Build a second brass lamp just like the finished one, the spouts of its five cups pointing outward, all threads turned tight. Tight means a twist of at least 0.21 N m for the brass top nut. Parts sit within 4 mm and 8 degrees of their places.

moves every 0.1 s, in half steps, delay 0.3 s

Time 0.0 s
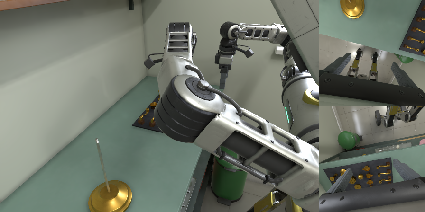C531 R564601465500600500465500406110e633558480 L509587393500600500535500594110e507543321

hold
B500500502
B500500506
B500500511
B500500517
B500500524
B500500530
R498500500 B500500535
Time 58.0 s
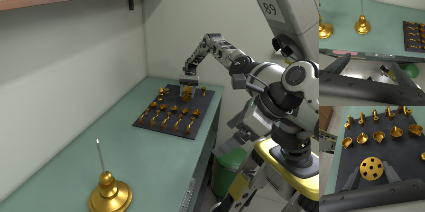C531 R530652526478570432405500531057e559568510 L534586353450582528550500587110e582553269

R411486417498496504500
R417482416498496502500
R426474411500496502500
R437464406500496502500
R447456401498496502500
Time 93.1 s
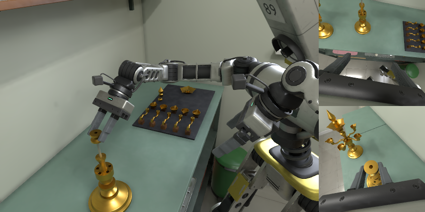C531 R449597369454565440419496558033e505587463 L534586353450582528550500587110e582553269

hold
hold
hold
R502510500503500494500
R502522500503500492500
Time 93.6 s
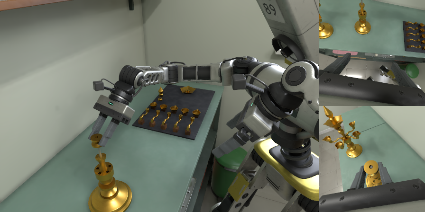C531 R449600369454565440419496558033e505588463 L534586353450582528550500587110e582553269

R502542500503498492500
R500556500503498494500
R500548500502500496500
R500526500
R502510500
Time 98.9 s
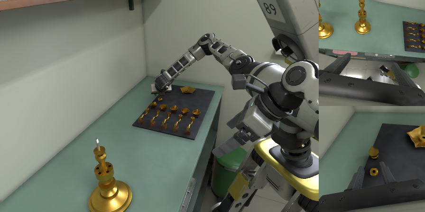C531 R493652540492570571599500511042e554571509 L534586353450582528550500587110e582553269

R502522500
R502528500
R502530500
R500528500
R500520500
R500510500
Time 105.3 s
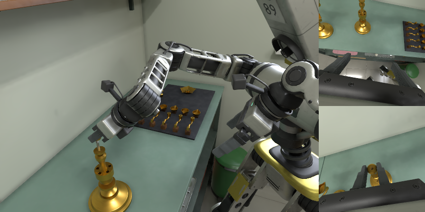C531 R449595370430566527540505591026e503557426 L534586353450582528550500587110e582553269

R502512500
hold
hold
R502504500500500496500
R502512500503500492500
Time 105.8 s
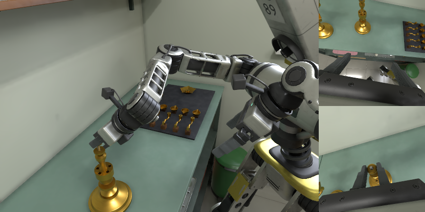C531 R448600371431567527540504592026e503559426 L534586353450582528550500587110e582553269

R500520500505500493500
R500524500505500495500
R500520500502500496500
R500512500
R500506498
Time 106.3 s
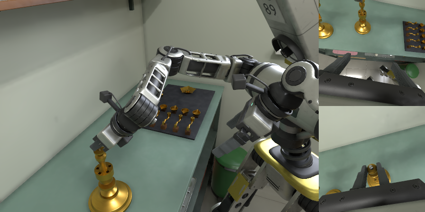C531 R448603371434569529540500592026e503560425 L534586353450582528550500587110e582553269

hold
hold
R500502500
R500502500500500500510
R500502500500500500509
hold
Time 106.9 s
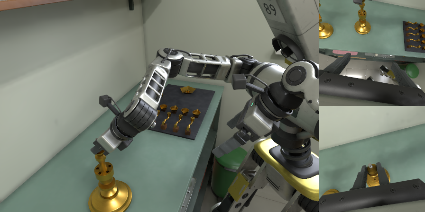C531 R448605370434569529540499592026e502562424 L534586353450582528550500587110e582553269

R506496499
R512494497
R522492499498496498500
R534492506497492494500
R543500525495484487500
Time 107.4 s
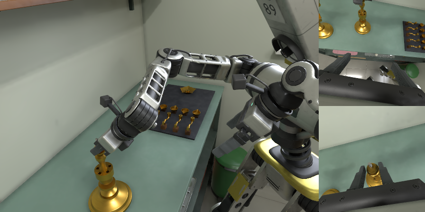C531 R449605370434569529540499592035e502562424 L534586353450582528550500587110e582553269

R551512544494474483500
R555524567495466477500e500502619
R557534583495460471500e512508638
R560538592496456469500
R559538594498454468500
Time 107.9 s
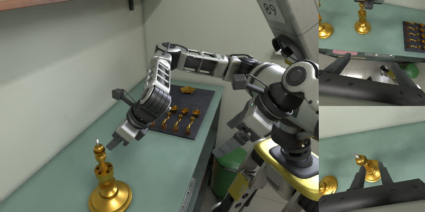C531 R462607379439578514522499598035e502560443 L534586353450582528550500587110e582553269

R561540596502454468500
R561540598504454470500
R561538598505456474500
R559536598506456483500
R557536597503454492500
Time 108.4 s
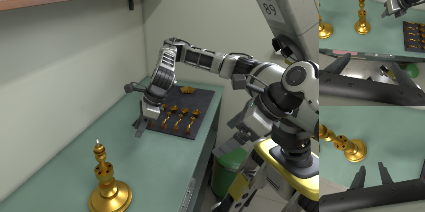C531 R478617404462592493480500598035e513567479 L534586353450582528550500587110e582553269

R555536595500454498500
R553534595495456505500
R551534595493456509500
R553534595493456509500e663532550
R553534593491454509500e660530527
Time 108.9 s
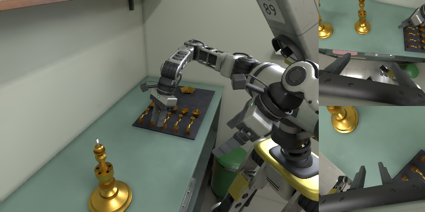C531 R493627430473594480441500581035e542577505 L534586353450582528550500587110e582553269

R552534589489456509500e652526510
R550536586491458507500e627518497
R542542573493464505500e588514490
R532546556494472503500
R520544535496484502500
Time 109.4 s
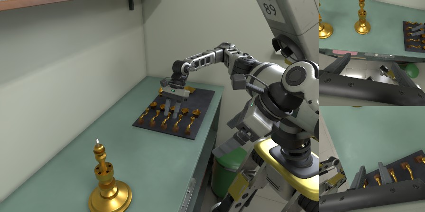C531 R507636455477589461414500551035e583584511 L534586353450582528550500587110e582553269

R510538517498492500500
R503526506500496500500
R500516502
R500506500
hold
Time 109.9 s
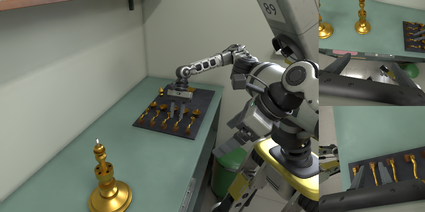C531 R512646463482587455408501539035e590585510 L534586353450582528550500587110e582553269

hold
R500504500500500500490
R502512500
R502522502
R502528502e496506500
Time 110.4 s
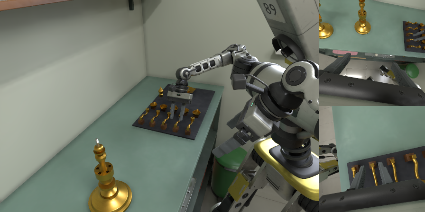C531 R512647463482587455408500538024e590585510 L534586353450582528550500587110e582553269

R502530502e496508500
R500526502e494502501
R500520500e494502501
R500512500
hold
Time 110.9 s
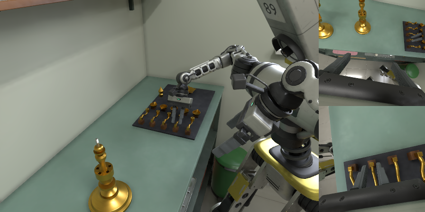C531 R513654464482587455408500538025e589586510 L534586353450582528550500587110e582553269

hold
hold
R500500500502500500475
hold
hold
hold
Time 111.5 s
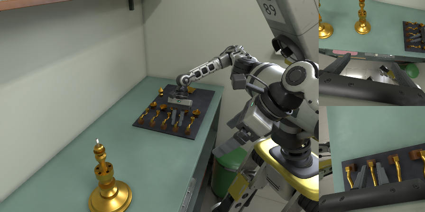C531 R513656464482587455408500538025e588586510 L534586353450582528550500587110e582553269

R500498500
R500494500
R500484500
R502472500
R500460498
R495448491e504502498
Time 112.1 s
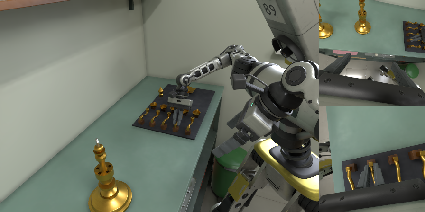C531 R513655464482588456408500538011e588586510 L534586353450582528550500587110e582553269

R485444476500504500500
R475444455500510500500
R463450435500514498500
R453458418502518498500
R447464405502520500500
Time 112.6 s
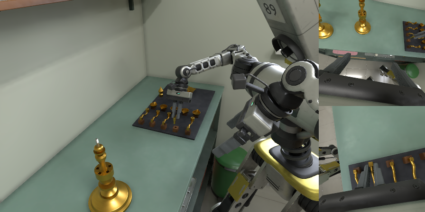C531 R510641459480588457409500542011e587585511 L534586353450582528550500587110e582553269

R445466399500522500500
R443466399500522498500
R443466401500522498500
R443466401502524500500
R445466401502524500500
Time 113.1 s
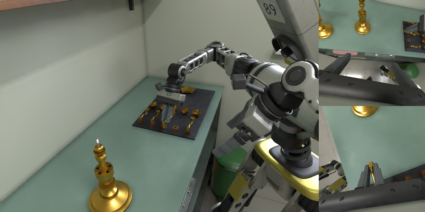C531 R496631434474589462418500557011e556579510 L534586353450582528549500587110e582553269

R445466401500522498500e384462424
R445466401500522498500e395456413
R443464401502522500500
R445466399502522500500
R447470403500520500500
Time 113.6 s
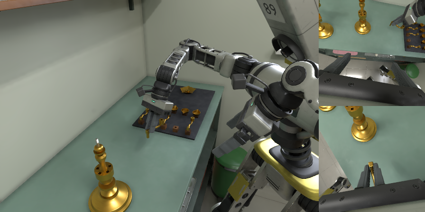C531 R482623409469590469430501572011e528573496 L534586353450582528549500587110e582553269

R448478411500518498500
R448490425500514498500
R450504442500510500500
R456514461
R465518476
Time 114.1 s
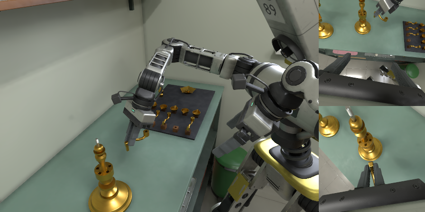C531 R466615382465591477446500584011e506564464 L534586353450582528549500587110e582553269

R475518487
R487510494
R494504497
hold
hold
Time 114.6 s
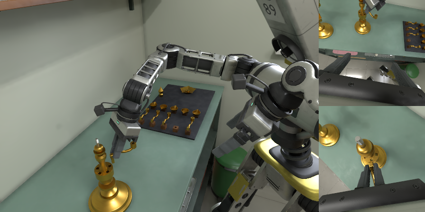C531 R458619375464590478448500585011e503566455 L534586353450582528550500587110e582553269

hold
R496500498
R493502495502502498500e499492490
R491502495
R493502495
R496504498
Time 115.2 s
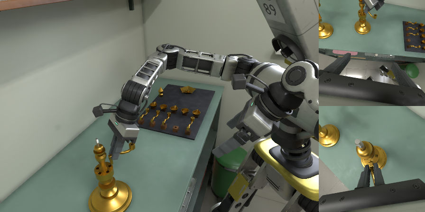C531 R457620374464591478448500585011e502566454 L534586353450582528550500587110e582553269

R498506500
R500508500
R500512500
R500516500
R500520500
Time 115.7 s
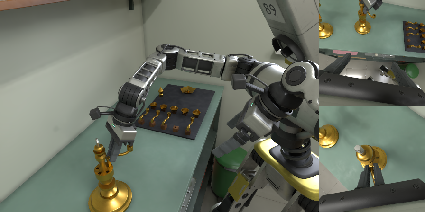C531 R455621374464591479448500586011e502566452 L534586353450582528550500587110e582553269

R500518500
R502514500
hold
hold
hold
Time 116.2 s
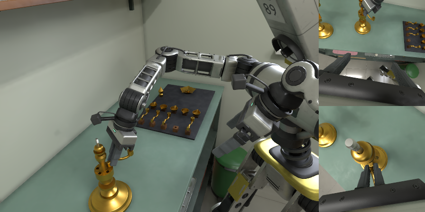C531 R455626374464591479448500586011e502568452 L534586353450582528550500587110e582553269

R500502502500500500514
hold
hold
hold
R500496500
R504488500
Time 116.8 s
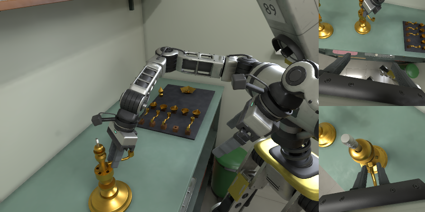C531 R455626374464591479448499586025e502569453 L534586353450582528550500587110e582553269

R507478505
R511466511
R513464526500496500500
R513470544500492500500
R514486570500488500500
R513504592498484502500
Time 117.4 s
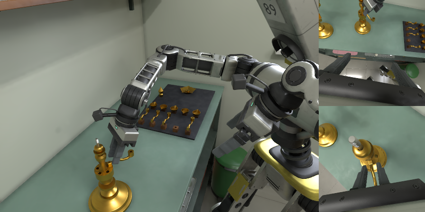C531 R457620376464591478448500585025e503566456 L534586353450582528550500587110e582553269

R511518608498482502500
R510526616500482500500
R512526618500480500500e567518595
R512528618498478502500
R512526618498480502500
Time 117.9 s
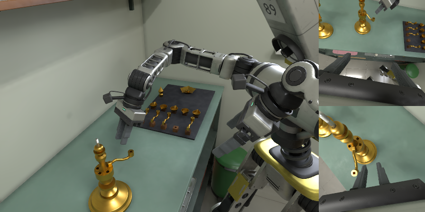C531 R461620399466590473437500578025e514570481 L534586353450582528550500587110e582553269

R510526620500480500500
R510526618500478500500
R512528618498478502500
R512528620498480502500
R510526620500480502500
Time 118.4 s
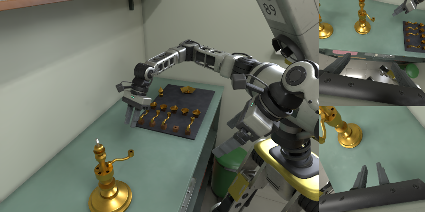C531 R464626428470589466425500566025e531575498 L534586353450582528550500587110e582553269

R510526618500480500500
R512528616498478500500
R512532606498480502500
R510538588500484502500
R507542561500490500500
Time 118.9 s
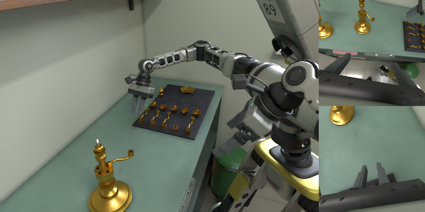C531 R467634460476588459414500550025e547578507 L534586353450582528550500587110e582553269

R502544534500494500500
R500536516
R501522506
R500510500
R500504498
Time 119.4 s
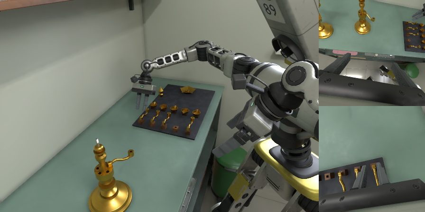C531 R469644481481587455408500539025e549579508 L534586353450582528550500587110e582553269

hold
hold
R500504500
R500510502500498500500
R502522502
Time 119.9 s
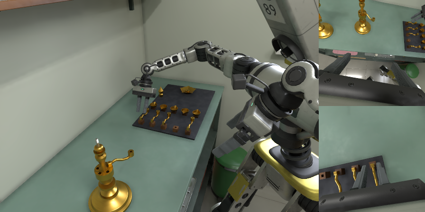C531 R469647481481587455408500539025e549579508 L534586353450582528550500587110e582553269

R502528502
R502530502
R502528502
R500520500
R500512500
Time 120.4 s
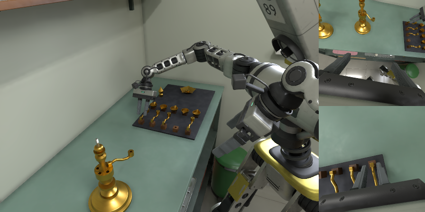C531 R470653482482587455408500538025e547579507 L534586353450582528550500587110e582553269

hold
hold
hold
R500500500500500500475
hold
hold
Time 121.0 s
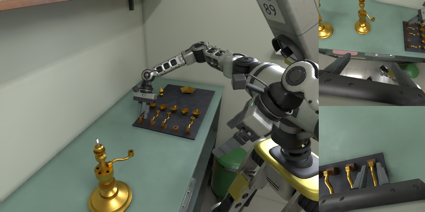C531 R470656482482587455408500538025e546579507 L534586353450582528550500587110e582553269

hold
R500498500
R500494500
R500484500
R500472500
R500460496
R497448490500498500500
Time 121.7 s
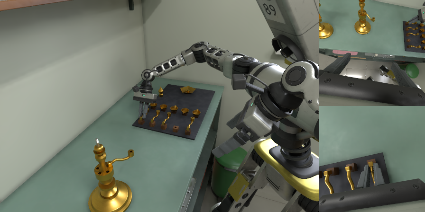C531 R470655482482587455408500538011e547579507 L534586353450582528550500587110e582553269

R493440473500494500500
R488442452502490498500
R480450427502486498500
R475458406502482500500
R472464394502480500500e443492473
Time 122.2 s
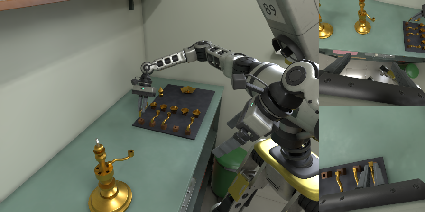C531 R469642478483588455407500536011e548578507 L534586353450582528550500587110e582553269

R471466390502480498500e434484464 Le502496500
R471466388502478500500
R471464390502478500500
R473468390502478500500
R471468390502480500500
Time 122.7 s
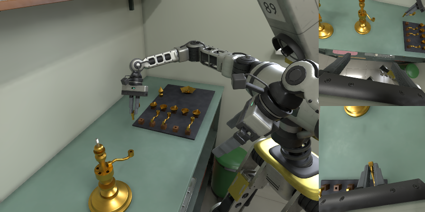C531 R461632451492589455402500519011e532576499 L534586353450582528549500587110e582552269

R471466388502480500500
R471466388502480500500e433478416
R471466390502478500500e439476406
R471466390502478502500e443482399
R472470394502480502500e454486396
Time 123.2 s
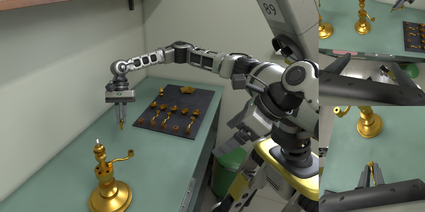C531 R454623421501590456400501499011e513571480 L534586353450582528549500587110e582552269

R477478401502484500500
R486490410502488500500
R495504423500490502500
R501514440
R503518458
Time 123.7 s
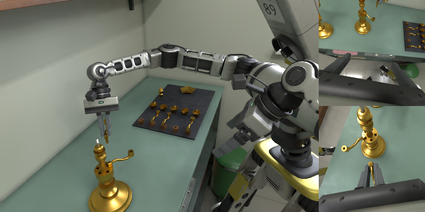C531 R447615393509591459402501481011e502568453 L534586353450582528549500587110e582552269

R503516472500500500500
R504510484
R503504494
hold
R500500500
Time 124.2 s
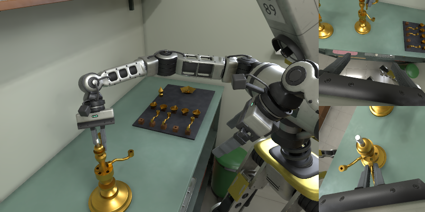C531 R447619380510591459403500477011e500570445 L534586353450582528550500587110e582552269

hold
hold
R500500496
R503502492502500498500
R503502490
R503502492
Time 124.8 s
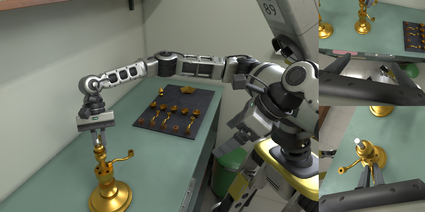C531 R447620379510591459403500477011e500570444 L534586353450582528550500587110e582553269

R500504496
R500506498
R500508500
R500510500
R500516500
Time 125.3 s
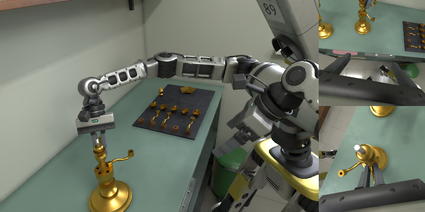C531 R448621377511591460403501477011e500570442 L534586353450582528550500587110e583553269

R500520500
R500518500
R500512502
R500506502
hold
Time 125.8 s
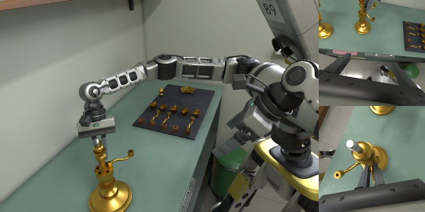C531 R448625377511591460403501477011e500573442 L534586353450582528550500587110e583553269

hold
R500502500500500500540
hold
hold
hold
R500496500
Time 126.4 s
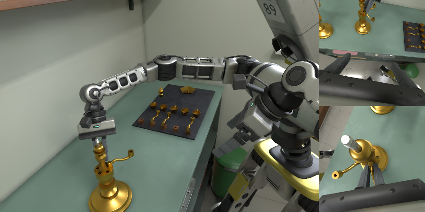C531 R448626377511591459403501477015e500573443 L534586353450582528550500587110e583553269

R500488504
R499478508
R500466514
R507462525
R522464539502502500500
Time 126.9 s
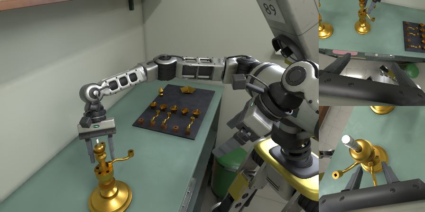C531 R448624378511591459403501477051e500572443 L534586353450582528550500587110e582553269

R538472557
R556484573502502500500e528480602
R569494585502504498500
R576500590504506498500
R578508592506508501500
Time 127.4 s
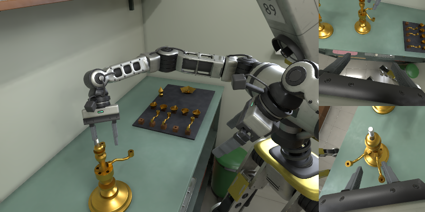C531 R454616388509591460402501478051e504567461 L534586353450582528550500587110e583553269

R578514592510512501500
R578518594514518500500
R578522594518522500500
R578528594520526500500
R575530595522530499500
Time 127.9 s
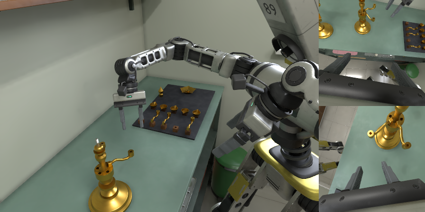C531 R472617410506593464401501485051e517567484 L534586353450582528550500587110e583552269

R575530595523530497500
R577530596523530497500
R577530596523530497500
R577528596523530495500e593540531
R579528596523530493500e598544526
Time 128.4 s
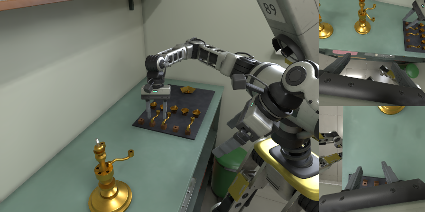C531 R495625438498598482401501513051e543576505 L534586353450582528550500587110e583552269

R579530596523530491500
R581530596521530490500
R581528596522530488500e608508505
R582528594522530488500e605478498
R580528592520530488500e598456491
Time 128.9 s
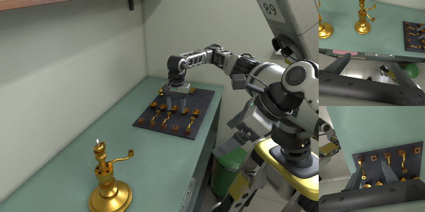C531 R514632460500600500407500537051e564585511 L534586353450582528550500587110e583552269

R573532583518526488500e580456487
R558538569513520489500e556472486
R541542547509514493500
R523540527507508495500
R511532511
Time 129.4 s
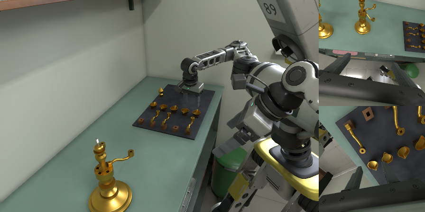C531 R537641486514598517422500562051e594579509 L534585353450582528550500587110e582552269

R502522502500502500500
R500510500500502500500
hold
hold
R502506500500502500500
